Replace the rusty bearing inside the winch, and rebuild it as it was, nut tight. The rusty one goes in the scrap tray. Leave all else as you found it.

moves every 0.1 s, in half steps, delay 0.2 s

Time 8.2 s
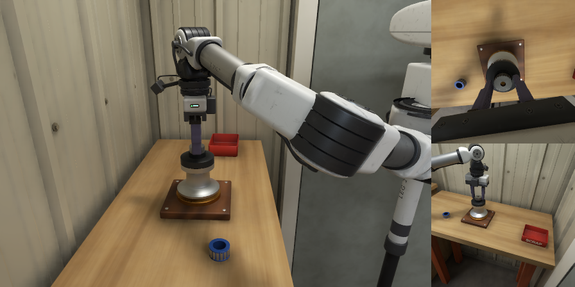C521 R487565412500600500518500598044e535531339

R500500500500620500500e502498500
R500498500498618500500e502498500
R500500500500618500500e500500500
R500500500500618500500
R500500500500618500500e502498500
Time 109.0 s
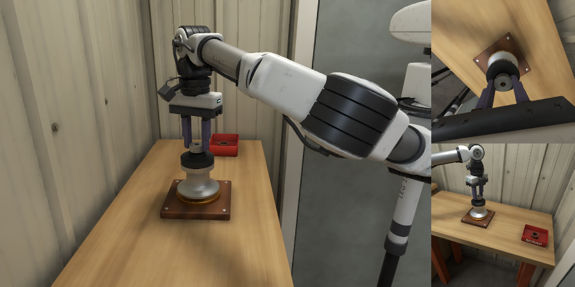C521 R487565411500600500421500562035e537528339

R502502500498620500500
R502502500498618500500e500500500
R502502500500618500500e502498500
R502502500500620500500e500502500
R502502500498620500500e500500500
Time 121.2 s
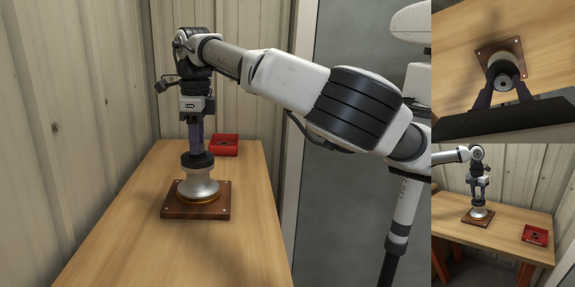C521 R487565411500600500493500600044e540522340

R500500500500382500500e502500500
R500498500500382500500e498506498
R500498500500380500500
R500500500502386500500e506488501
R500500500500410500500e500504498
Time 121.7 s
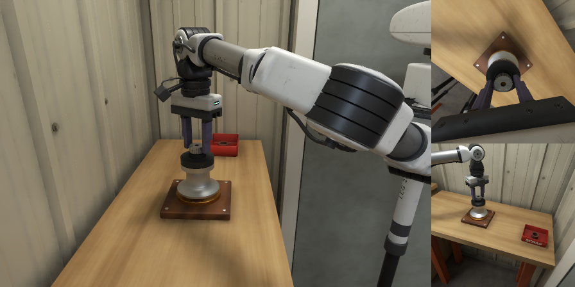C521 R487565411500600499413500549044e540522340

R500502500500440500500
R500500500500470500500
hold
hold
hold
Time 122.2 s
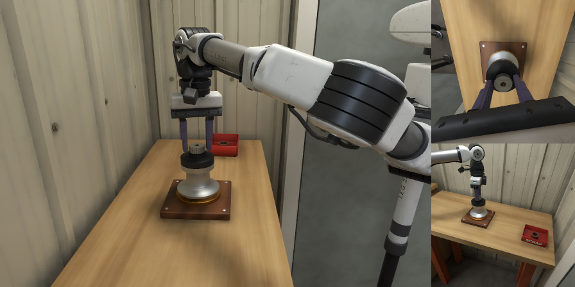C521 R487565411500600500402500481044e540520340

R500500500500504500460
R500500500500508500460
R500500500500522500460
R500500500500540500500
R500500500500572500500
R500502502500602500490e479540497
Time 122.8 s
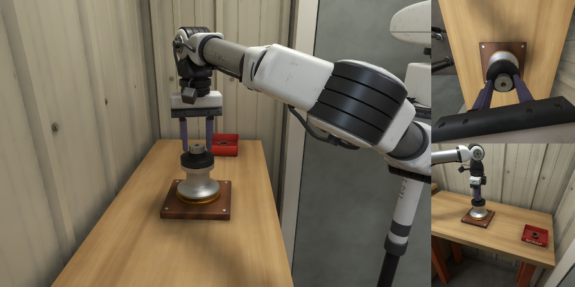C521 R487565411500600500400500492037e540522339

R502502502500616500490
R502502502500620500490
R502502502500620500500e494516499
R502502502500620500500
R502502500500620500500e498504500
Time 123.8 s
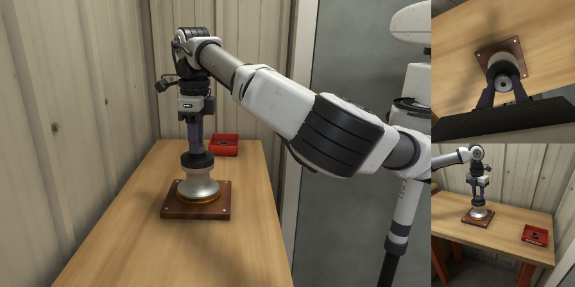C521 R487565412500600500540500592034e535531339

R502502500498620500500e502496500
R502502498498620500500e502496500
R502502498498620500500e502500498
R502504498498618502500e504494499
R502504498498618502500e502496500
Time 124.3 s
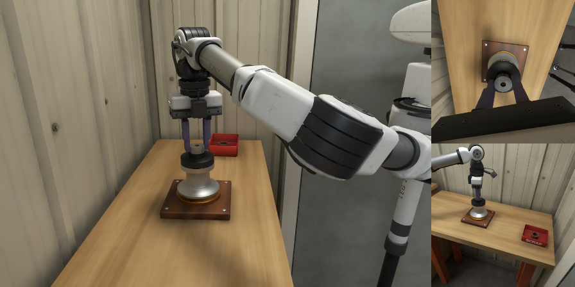C521 R487565412501600500599499516034e535531339

R500504498498618502500e500504498
R500504498498620500500e502500498
R500504500500620500500
R500504500500618502500e502496500
R500504500500618502500
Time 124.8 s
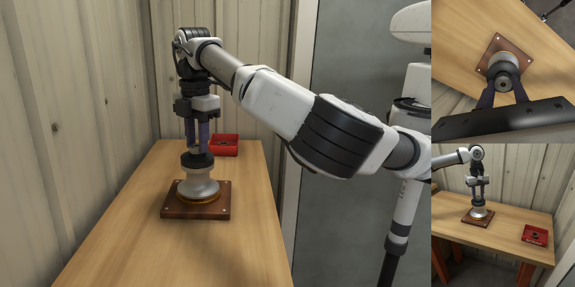C521 R487565412501600500560500420034e535531339

R498504500500620502500e502496500
R498504500500616500500e502496500
R498504500500590500500
R498504502500560500500
R498504502500530500500
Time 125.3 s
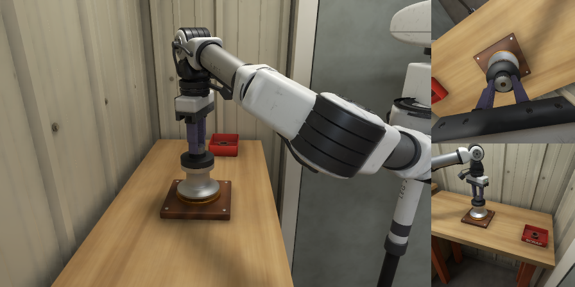C521 R487565411501600500449500414034e535531339

hold
hold
R500500500500500500500
hold
hold
hold
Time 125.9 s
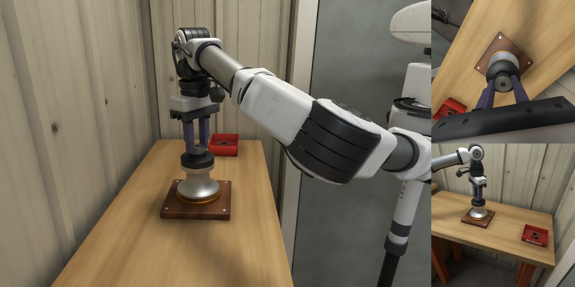C521 R487565411501600500433501426034e535533339

R498502502500496500510
R498504502500490500500
R498504502500478502500
R498504502500460500500
R498504502500428500500
R500500500500398500500
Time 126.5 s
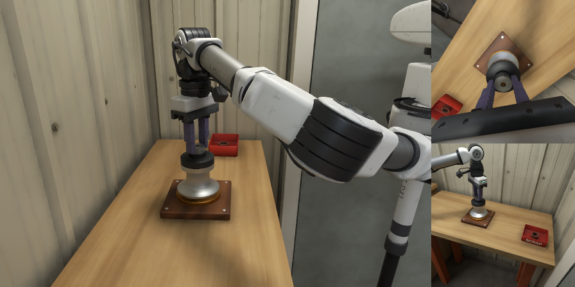C521 R487566412501600500446500416044e535532339

R502498500500384500500
R500498500500382500500
R500500500500382500500
R500500498502382500500e508484501
R500500498502384500500e502500498
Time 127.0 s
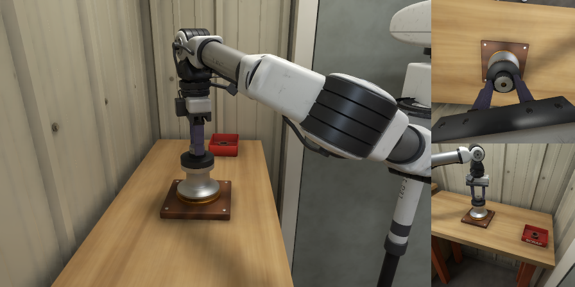C521 R487566412500600500534500406044e538525340

R500500500502384500500e498504500
R500500500500382500500e500500500
R500498500500382500500e500500500
R500500500500382500500e500498500
R500500500502382500500e500500500
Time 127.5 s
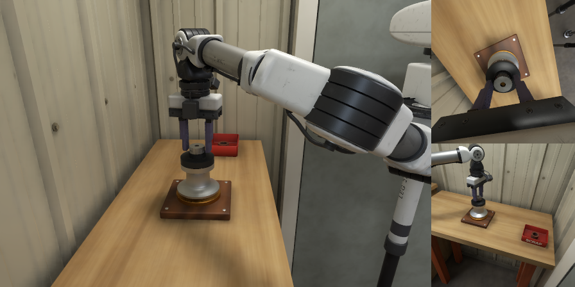C521 R487566411500600500599500486044e539523339

R500500500502382500500e500500500
R500500500500382500500e502498500
R500500500500384500500e496506501
R500500500500384500500e500500500
R500500500502382500500e498502500
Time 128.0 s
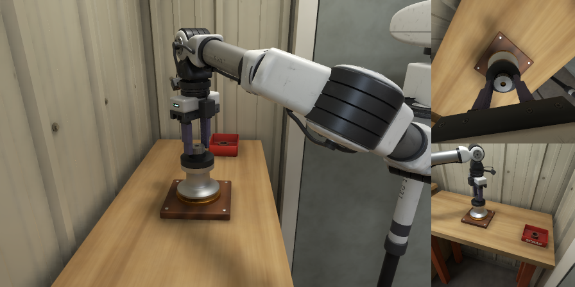C521 R487566411500600500550500587044e539523339

R500498500502382500500e502496500
R500500500500382500500e500502500
R500500500500386498500e500496502
R500500500502412500500
R500500500500440500500e502496500
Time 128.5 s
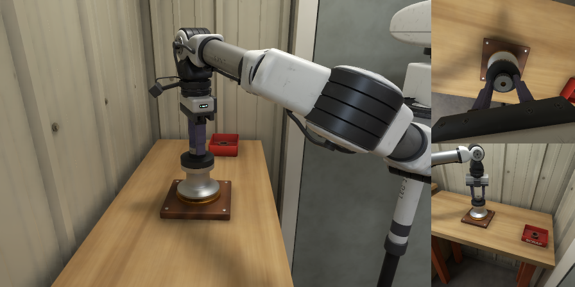C521 R487566412500600500447500585044e539522340

R500500500500470500500
hold
hold
hold
R500500500500502500460
R500500500500508500460
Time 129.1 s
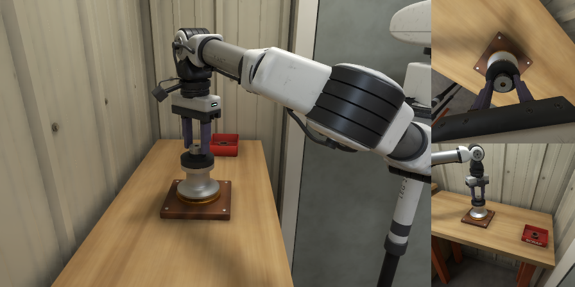C521 R487566411500600500426500567044e540522339

R502500500500522500460
R500500500500540500500
R500502500498568500460
R500502500498594500500
R500502500500606500500e482540499
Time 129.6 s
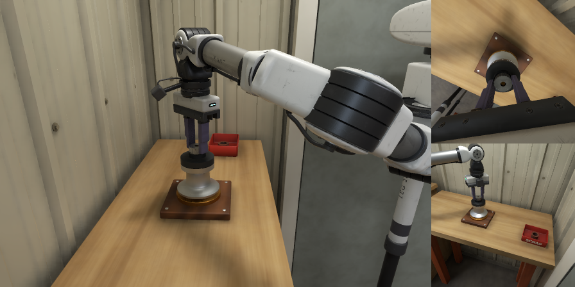C521 R487565412500600500438500578036e539523339

R500502500500608500500
R500502500498608500500e490518502
R500502500498608500500e498502500
R500502500498608500500e498502500
R500502500498608500500e502496500
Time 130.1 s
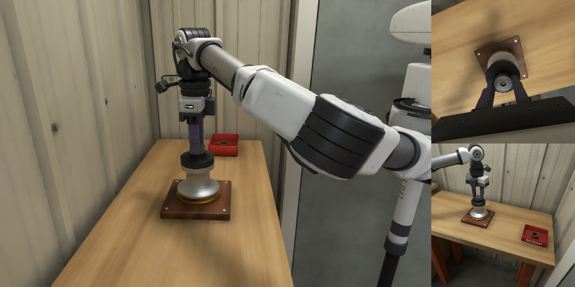C521 R487566412500600500535500594035e535531339

R500502500498608500500
R500502500498608500500e500500500
R500502500500608500500e502496500
R500502500500606500500
R500502500500590502500e504492499
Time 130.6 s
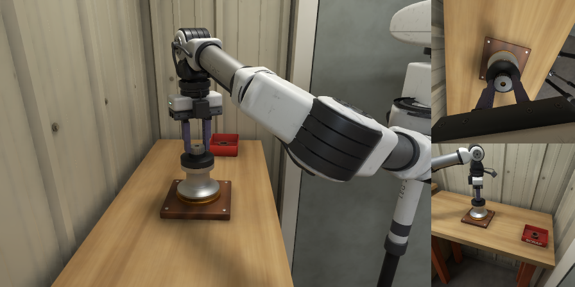C521 R487566412501600500595500531035e535531339

R500502500500574502500
R500502500500566502500
R502502500500564500500e496508501
R502502502500564500500e506488499
R502502500500564500500
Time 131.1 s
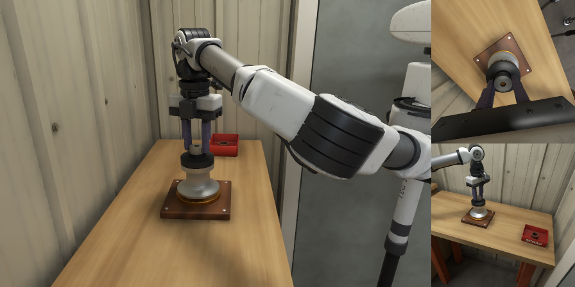C521 R487566412500600500586500448035e535532339

R502502500500564500500
R502502500500564500500
R502502502500566500500e502496500
R500502500500564500500e510482498
R500502500500548502500
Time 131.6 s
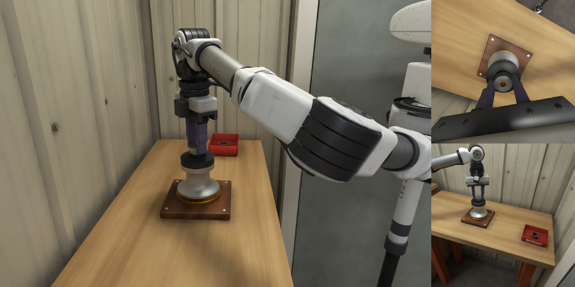C521 R487566412500600500549500413036e535532339

R500500500500530500500
R500500500500524500500
R500500500500496500500
hold
hold
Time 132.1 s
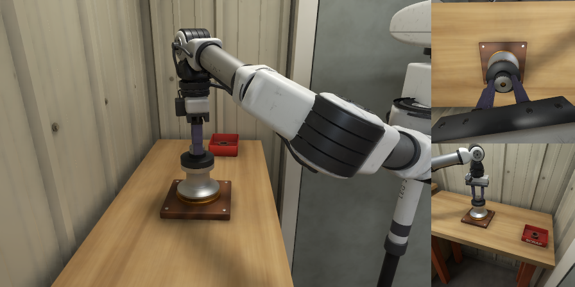C521 R487566412500600500513500401035e535531339

hold
hold
R500498500500498500526
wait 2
R500496500
R500496500
R500494500
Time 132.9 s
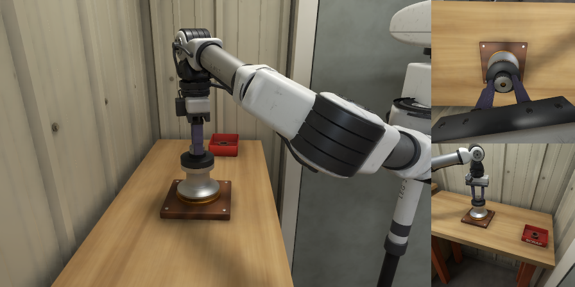C521 R487566412500600500517499402051e536530339

R500484500
R502470500
R508444501
R520422499
R546422496502500500500
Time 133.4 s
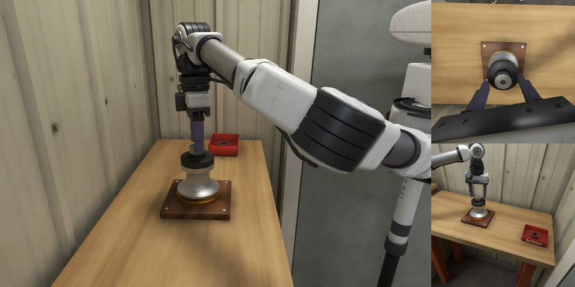C521 R487561411500600500518499402060e536527341

R568436494
R568454494500500500500
R554468495
R534482498
R518492499
